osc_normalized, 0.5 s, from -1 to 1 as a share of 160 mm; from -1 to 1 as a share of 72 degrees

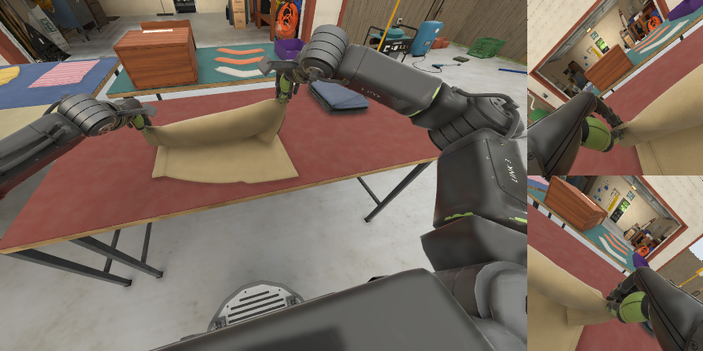R 587 -195 991, 32 0 -95, 95 0 32, 0, tips 17 40 125, 22 54 127, 4 48 125, -12 47 122, -27 49 109. L 657 228 911, 38 0 -93, -93 -1 -38, 2, tips 15 -36 124, 22 -52 126, 9 -53 126, -12 -47 122, -28 -49 109. Base. Head -14 50. Camera 98 -18 1244, 62 -16 -77, -24 -97 0

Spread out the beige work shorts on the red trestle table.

[-0.326, -0.008, -0.324, -0.003, -0.015, 0.003, 1.00, 0.000, 0.000, 0.000, 0.000, 0.000, 0.000, 0.000, 0.000, 0.000, 0.000, 0.000, 0.000, 0.000, 0.000, 0.000, -0.185, 0.000, -0.182, 0.000, -0.051, 0.001, 1.00, 0.000, 0.000, 0.000, 0.000, 0.000, 0.000, 0.000, 0.000, 0.000, 0.000, 0.000, 0.000, 0.000, 0.000, 0.000, 0.000, 0.000, 0.000, 0.000, 0.000]
